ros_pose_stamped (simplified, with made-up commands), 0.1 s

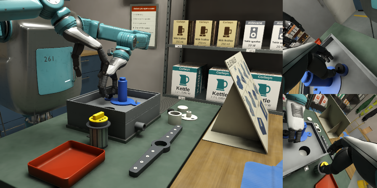R 456 -161 214, 0 0 -100, 86 51 0, 49, tips 15 15 125, 24 79 125, 6 79 125. L 406 10 105, 0 0 -100, -1 100 0, 32, tips 10 -26 123, 24 -73 125, 6 -73 125. Base. Camera 932 -725 348, -45 85 -26, 88 47 3
right_pose: {position: {x: 0.4559, y: -0.1611, z: 0.2142}, orientation: {x: 0.496, y: 0.868, z: -0.001, w: 0.002}}
right_gripper: {position: 0.0490}
right_thumb: {thumb_x: 0.0151, thumb_y: 0.0148, thumb_z: 0.1245}
right_index: {index_x: 0.0238, index_y: 0.0787, index_z: 0.1254}
right_middle: {middle_x: 0.0061, middle_y: 0.0790, middle_z: 0.1251}
left_pose: {position: {x: 0.4057, y: 0.0098, z: 0.1049}, orientation: {x: -0.004, y: 1.000, z: 0.000, w: 0.001}}
left_gripper: {position: 0.0321}
left_thumb: {thumb_x: 0.0103, thumb_y: -0.0259, thumb_z: 0.1232}
left_index: {index_x: 0.0236, index_y: -0.0727, index_z: 0.1252}
left_middle: {middle_x: 0.0063, middle_y: -0.0733, middle_z: 0.1250}
base: {forward: 0.0000, left: 0.0000, turn_left: 0.000}

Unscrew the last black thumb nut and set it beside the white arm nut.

right_pose: {position: {x: 0.4556, y: -0.1611, z: 0.2143}, orientation: {x: 0.496, y: 0.868, z: -0.001, w: 0.002}}
right_gripper: {position: 0.0489}
right_thumb: {thumb_x: 0.0153, thumb_y: 0.0146, thumb_z: 0.1245}
right_index: {index_x: 0.0237, index_y: 0.0788, index_z: 0.1254}
right_middle: {middle_x: 0.0060, middle_y: 0.0790, middle_z: 0.1251}
left_pose: {position: {x: 0.3933, y: 0.0176, z: 0.1049}, orientation: {x: -0.004, y: 1.000, z: 0.001, w: 0.000}}
left_gripper: {position: 0.0396}
left_thumb: {thumb_x: 0.0133, thumb_y: -0.0179, thumb_z: 0.1242}
left_index: {index_x: 0.0241, index_y: -0.0727, index_z: 0.1248}
left_middle: {middle_x: 0.0063, middle_y: -0.0731, middle_z: 0.1247}
base: {forward: -0.0001, left: 0.0001, turn_left: 0.000}
